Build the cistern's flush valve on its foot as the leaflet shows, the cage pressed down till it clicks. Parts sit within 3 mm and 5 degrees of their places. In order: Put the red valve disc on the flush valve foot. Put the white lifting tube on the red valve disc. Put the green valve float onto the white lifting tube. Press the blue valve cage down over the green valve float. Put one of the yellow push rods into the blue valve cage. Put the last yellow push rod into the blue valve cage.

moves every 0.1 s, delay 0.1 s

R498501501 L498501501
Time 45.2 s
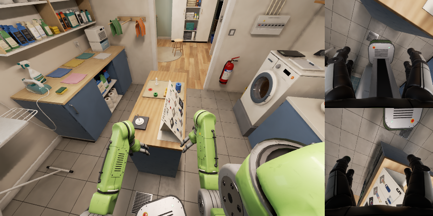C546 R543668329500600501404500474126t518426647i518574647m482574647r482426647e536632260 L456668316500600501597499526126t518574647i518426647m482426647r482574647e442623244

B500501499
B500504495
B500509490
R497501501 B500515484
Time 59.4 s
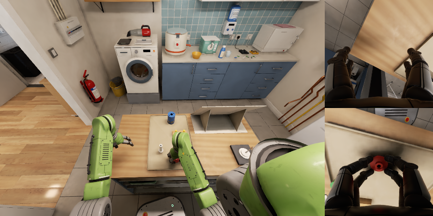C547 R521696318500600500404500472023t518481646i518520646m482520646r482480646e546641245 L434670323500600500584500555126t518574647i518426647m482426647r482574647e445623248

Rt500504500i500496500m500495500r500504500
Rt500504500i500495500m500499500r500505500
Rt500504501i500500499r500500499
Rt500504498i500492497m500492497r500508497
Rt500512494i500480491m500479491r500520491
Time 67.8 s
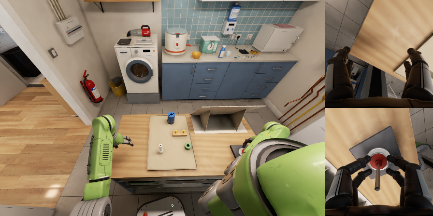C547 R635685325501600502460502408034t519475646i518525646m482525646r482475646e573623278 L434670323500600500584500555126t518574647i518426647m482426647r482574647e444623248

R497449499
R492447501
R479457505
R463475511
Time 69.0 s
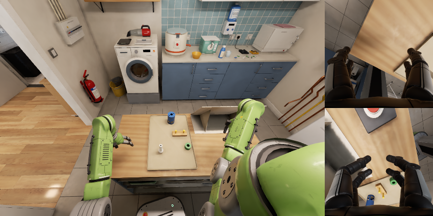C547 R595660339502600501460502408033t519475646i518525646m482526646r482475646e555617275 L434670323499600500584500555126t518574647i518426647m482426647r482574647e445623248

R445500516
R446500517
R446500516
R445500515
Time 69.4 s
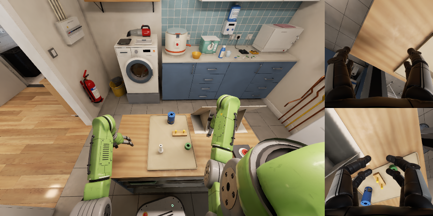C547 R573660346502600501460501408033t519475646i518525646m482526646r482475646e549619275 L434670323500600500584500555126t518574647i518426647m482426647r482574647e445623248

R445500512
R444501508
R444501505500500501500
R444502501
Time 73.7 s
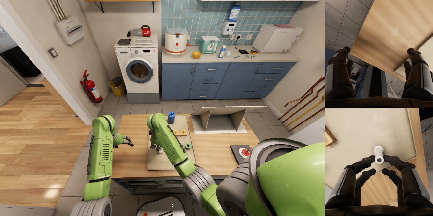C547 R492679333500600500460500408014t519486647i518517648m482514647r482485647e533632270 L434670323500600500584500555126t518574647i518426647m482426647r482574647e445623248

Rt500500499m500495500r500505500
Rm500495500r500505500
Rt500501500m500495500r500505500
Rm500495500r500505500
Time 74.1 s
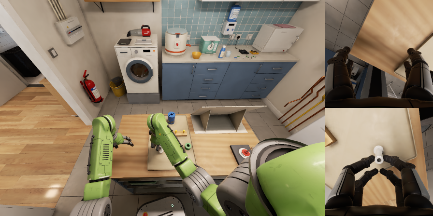C547 R492679333500600500460500408016t519485647i518517647m482508647r482491647e533632270 L434670323500600500584500555126t518574647i518426647m482426647r482574647e445623248

Rt500508497i500486495m500489495r500511495
Rt500517492i500475488m500478487r500522487
Rt500523488i500467482m500471480r500529480
Ri500469483
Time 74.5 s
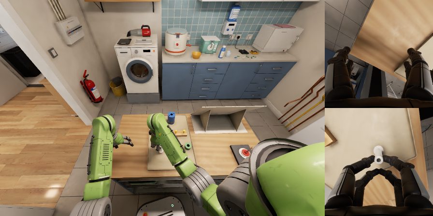C547 R492679333500600500460500408012t519486646i518514646m482505646r482495646e533632270 L434670323500600500584500555126t518574647i518426647m482426647r482574647e445623248

Ri500468483
Rr500528482
Rm500472482
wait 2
R501489499
R501478499
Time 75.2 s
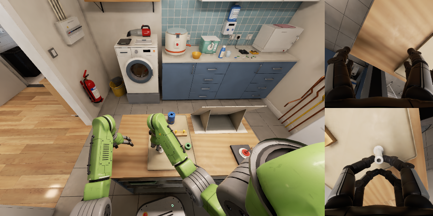C547 R492679333500600500460500408011t519487646i518514646m482505645r482495645e533632270 L434670323500600500584500555126t518574647i518426647m482426647r482574647e445623248

R503464500
R508458502
R523464508
R539476513
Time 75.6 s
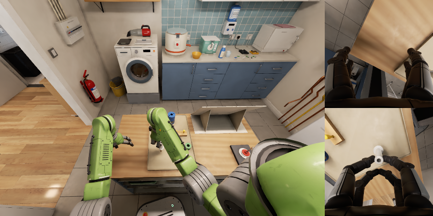C547 R493666334500600500460500408011t519487646i518514646m482505645r482495645e533626271 L434670323500600500584500555126t518574647i518426647m482426647r482574647e445623248

R549486516
R552490517
R553492517
R552492517
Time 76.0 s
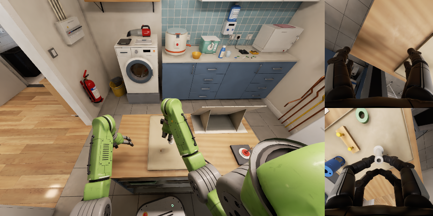C547 R511659340499600500460499408011t519487646i518514646m482505645r482495645e537620271 L434670323500600500584500555126t518574647i518426647m482426647r482574647e445623248

R552492517
R552492517500500499500e509494512
R553492515e510496513
R553492512e511496514
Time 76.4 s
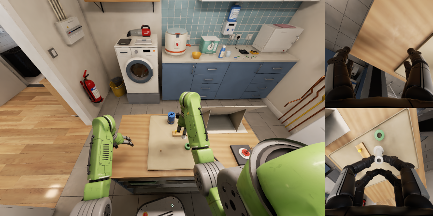C547 R532656347499600499460499408011t519487646i518514646m482505645r482495645e541617275 L434670323500600500584500555126t518574647i518426647m482426647r482574647e445623248

R554491508500500499500e512495513
R554491505e513496512
R555491501
R554491498500500499500
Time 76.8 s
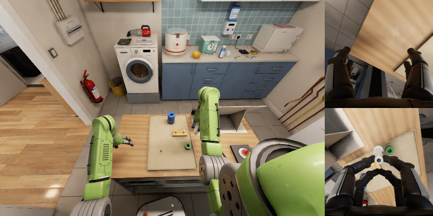C547 R554653351499600499460498408011t519487646i518514646m482505645r482495645e546615279 L434670323500600500584500555126t518574647i518426647m482426647r482574647e445623248

R554491494
R553491491
R553491487e516495502
R552491484
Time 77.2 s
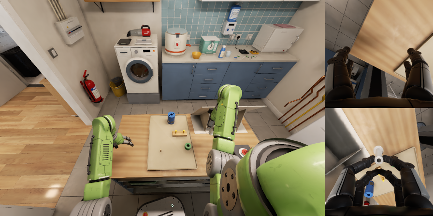C547 R576650350499600498460498408011t519487646i518514646m482505645r482495645e552611282 L434670323500600500584500555126t518574647i518426647m482426647r482574647e445623248

R550492480
R550491478e517493499
R549492477499500499500e519495501
R549491477
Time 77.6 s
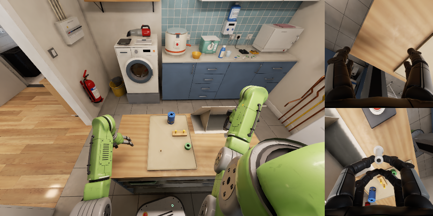C547 R598646342499600499460498408011t519487646i518514646m482505645r482495645e559608281 L434670323500600500584500555126t518574647i518426647m482426647r482574647e445623248

R549491478
R549492478
R546492478
R541494480
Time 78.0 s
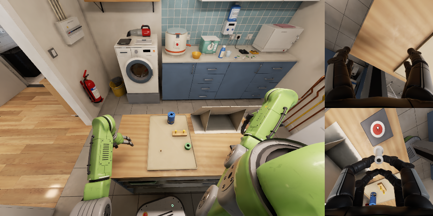C547 R618643334499600498460498408011t519487646i518514646m482505645r482495645e568605282 L434670323500600500584500555126t518574647i518426647m482426647r482574647e445623248

R529501486
R516508492
R505507496
hold
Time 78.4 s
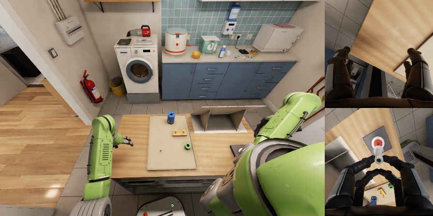C547 R631644328499600498460498408011t519487646i518514646m482505645r482495645e575604282 L434670323500600500584500555126t518574647i518426647m482426647r482574647e444623248

hold
R499499499
R499500499
R500507499
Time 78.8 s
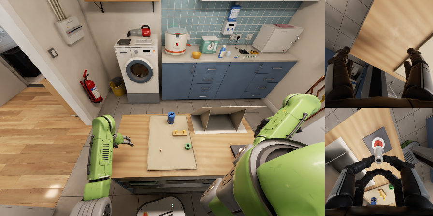C547 R632645328500600498460498408011t519487646i518514646m482505645r482495645e575605282 L434670323500600500584500555126t518574647i518426647m482426647r482574647e445623248

R499513498
R499513498
R499508499
R499504499
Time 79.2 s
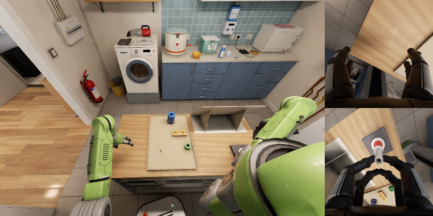C547 R632649328500600498460498408011t519487646i518514646m482505645r482495645e575608282 L434670323500600500584500555126t518574647i518426647m482426647r482574647e444623248

R499503498
R499504498
R499505499
hold
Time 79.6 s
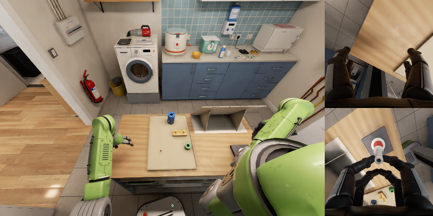C547 R632651328500600498460498408011t519487646i518514646m482505645r482495645e575610282 L434670323500600500584500555126t518574647i518426647m482426647r482574647e445623248

hold
hold
R499499498
hold
R500503498
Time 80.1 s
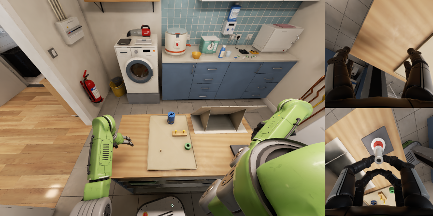C547 R631652328500600498460498408011t519487646i518514646m482505645r482495645e574610282 L434670323500600500584500555126t518574647i518426647m482426647r482574647e444623248

R500511499e499504499
R499520499
R499525499
R499525499
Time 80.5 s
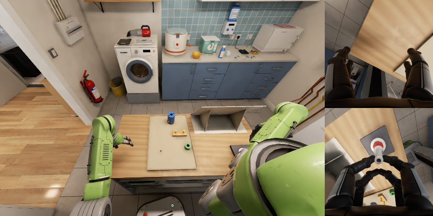C547 R632658328500600498460498408011t519487646i518514646m482505645r482495645e574612281 L434670323500600500584500555126t518574647i518426647m482426647r482574647e445623248

R500521499
R499517498
R499512498
R499507498
